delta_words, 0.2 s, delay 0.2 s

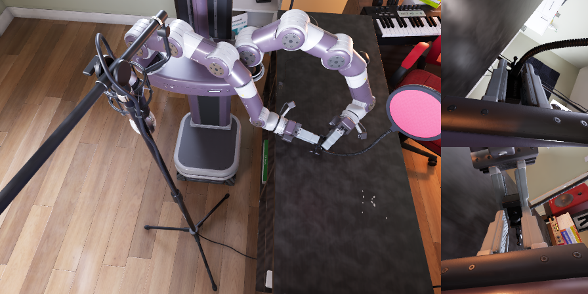R 350 898 499, 92 17 -35, 0 -90 -43, 24. L 391 909 477, -68 32 -66, -1 -91 -42, 24. Camera 1730, -1 89 46, 100 1 0

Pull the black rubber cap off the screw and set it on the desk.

R right 14 down 3 near 6 tipaway 0 L up 1 tipaway 0 close 24
